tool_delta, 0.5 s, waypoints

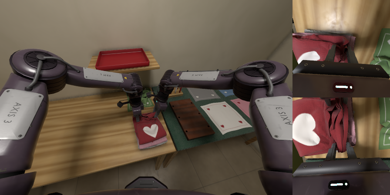R 60 547 385, -26 95 -19, -22 13 97, 29. L -59 550 356, 3 99 -13, -23 14 96, 31. Base. Head 0 45. Camera 643, 0 71 70, 100 0 0

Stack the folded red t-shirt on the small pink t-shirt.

R502517498487500496534 L500517497486500500532 B500500500
